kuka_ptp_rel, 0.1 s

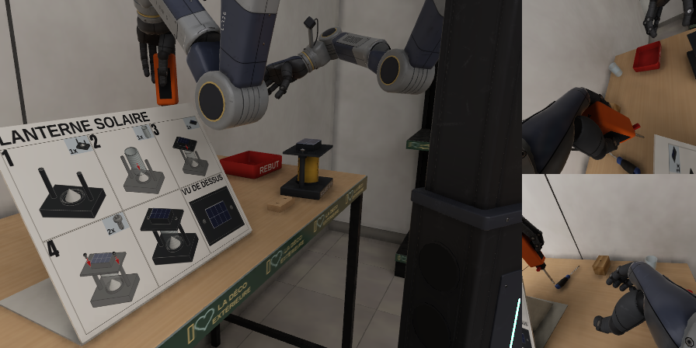R joints -5 39 8 61 51 -86 -17, 555 -5 268, -39 61 -69, 84 55 2, 61, tips 15 11 125, 21 86 125, 4 89 125, -12 89 122, -28 91 108. L joints 16 24 7 111 21 -103 -32, 470 277 312, 2 2 -100, -95 32 -2, 36, tips 12 -23 124, 22 -73 125, 4 -75 126, -12 -66 122, -28 -68 110. Torso joints 806. Base. Camera -450 479 352, 87 -41 -26, -42 -91 0

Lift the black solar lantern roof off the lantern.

R: PTP_REL {A1 0.57, A2 -1.26, A3 -1.03, A4 2.62, A5 -1.95, A6 -0.21, A7 -1.31}
R: GRIP(68.2)
R: SET_thumb({thumb_x 0.0, thumb_y -1.5, thumb_z 0.2})
L: PTP_REL {A1 0.33, A2 0.41, A3 0.43, A4 -1.14, A5 -2.02, A6 1.72, A7 1.76}
L: GRIP(21.0)
